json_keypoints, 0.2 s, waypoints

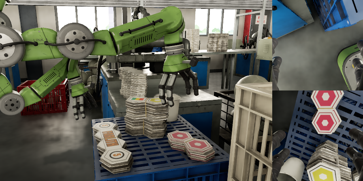R 739 -115 777, 15 -2 -99, -91 -38 -13, 106, tips 18 -61 146, 18 60 147, -18 60 147, -18 -60 147. L 411 287 619, 26 -9 -96, -42 -91 -3, 126, tips 18 74 147, 18 -74 147, -18 -74 147, -18 74 147. Camera 435 -779 969, 21 95 -23, 98 -22 -1
{"right": {"points": [721.0, -112.0, 895.3, 796.7, -90.6, 785.1, 681.9, -138.6, 768.4], "thumb": [18.4, -61.1, 146.5], "index": [18.4, 60.5, 146.9], "middle": [-18.4, 60.5, 146.9], "ring": [-18.4, -60.4, 146.9]}, "left": {"points": [379.8, 298.2, 734.3, 379.9, 221.2, 616.7, 441.8, 353.5, 621.0], "thumb": [18.4, 74.0, 146.6], "index": [18.4, -74.1, 146.5], "middle": [-18.4, -74.1, 146.5], "ring": [-18.4, 74.1, 146.5]}}

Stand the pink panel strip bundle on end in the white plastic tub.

{"right": {"points": [720.5, -111.7, 874.5, 796.0, -90.4, 764.2, 681.4, -138.2, 747.6], "thumb": [18.4, -60.6, 146.2], "index": [18.4, 60.7, 146.8], "middle": [-18.4, 60.7, 146.8], "ring": [-18.4, -60.7, 146.8]}, "left": {"points": [379.5, 298.4, 713.5, 379.6, 221.4, 596.0, 441.4, 353.7, 600.2]}}
